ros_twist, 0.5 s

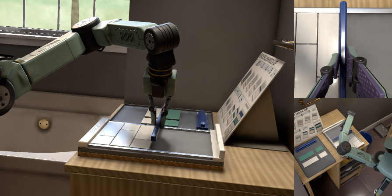R 688 -102 88, 13 36 -92, 94 -35 0, 13. Base. Camera 378 -1171 360, 24 95 -19, 97 -23 7

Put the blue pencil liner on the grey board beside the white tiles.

twist: {linear: {x: -0.003, y: -0.004, z: -0.046}, angular: {x: -0.01, y: 0.00, z: 0.00}}
gripper: {position: 0.007}
cmd_vel: {linear: {x: 0.000, y: 0.000}, angular: {z: 0.000}}
